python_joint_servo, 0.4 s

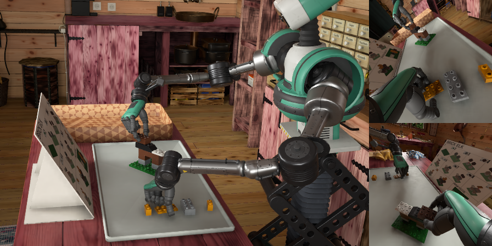R joints 66 37 -59 69 101 -66 -26, 570 -116 111, -31 28 -91, 64 77 3, 14, tips 15 27 124, 15 67 125, 7 45 63, -10 42 56, -22 42 51. L joints 45 52 -50 83 95 -63 -57, 495 229 6, -8 -3 -100, -33 94 0, 27, tips 17 -18 106, 16 -76 108, 6 -43 74, -10 -40 66, -21 -39 60. Torso joints 246. Base. Camera 556 1507 711, -8 -95 -32, -100 7 4
right.servo_j([1.144, 0.639, -1.023, 1.197, 1.770, -1.154, -0.447])
right.gripper.move(0.014)
right.move_thumb(0.015, 0.027, 0.124)
right.move_index(0.015, 0.067, 0.125)
right.move_middle(0.007, 0.045, 0.063)
right.move_ring(-0.010, 0.042, 0.056)
right.move_little(-0.022, 0.042, 0.051)
left.servo_j([0.780, 0.900, -0.868, 1.448, 1.655, -1.100, -0.999])
left.gripper.move(0.027)
left.move_thumb(0.017, -0.018, 0.106)
left.move_index(0.016, -0.076, 0.108)
left.move_middle(0.006, -0.043, 0.074)
left.move_ring(-0.010, -0.040, 0.066)
left.move_little(-0.021, -0.039, 0.060)
torso.move(0.246)
base.move(0.000, 0.000, 0.000)

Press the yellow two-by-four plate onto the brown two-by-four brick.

right.servo_j([1.140, 0.627, -1.028, 1.176, 1.765, -1.152, -0.457])
right.gripper.move(0.000)
right.move_thumb(0.018, 0.054, 0.115)
right.move_index(0.019, 0.041, 0.115)
right.move_ring(-0.011, 0.042, 0.057)
left.servo_j([0.783, 0.896, -0.869, 1.442, 1.655, -1.103, -1.001])
left.move_index(0.016, -0.075, 0.108)
left.move_middle(0.006, -0.044, 0.074)
